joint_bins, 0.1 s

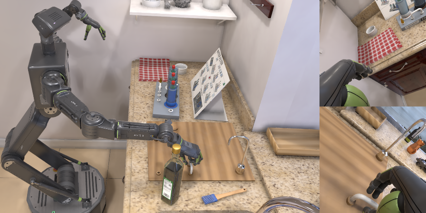R joints 83 62 -85 51 90 -43 -2, 619 -573 57, 13 -2 -99, 98 -17 13, 23, tips 15 27 124, 23 66 125, 6 65 125, -10 40 66, -21 39 59. L joints 112 107 -62 131 103 -98 26, 259 403 251, 0 -1 -100, -100 0 0, 96, tips 15 12 123, 21 -106 124, 4 -106 125, -13 -107 122, -28 -104 102. Torso joints 420. Base. Camera 203 -1473 1022, 22 79 -57, 97 -22 7

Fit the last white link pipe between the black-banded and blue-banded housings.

128 128 128 128 128 128 128 45 128 128 128 128 127 128 128 127 128 128 128 128 128 128 128 128 128 128 128 128 128 128 255 128 128 128 128 128 128 128 128 128 128 128 128 128 128 128 128 128 128 128
